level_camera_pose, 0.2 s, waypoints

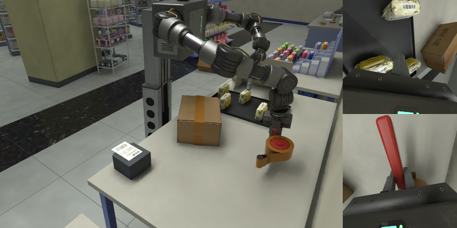R 470 622 893, 12 99 9, 89 -7 -45, 22. L 477 589 1356, -30 80 -51, -76 -53 -38, 0. Base. Camera 1494, 0 49 87, 100 0 0
R617656473512599509589493455022 L619647589470580449424447462000 B500500500

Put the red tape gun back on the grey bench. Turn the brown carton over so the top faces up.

R619666472501600501589499455000
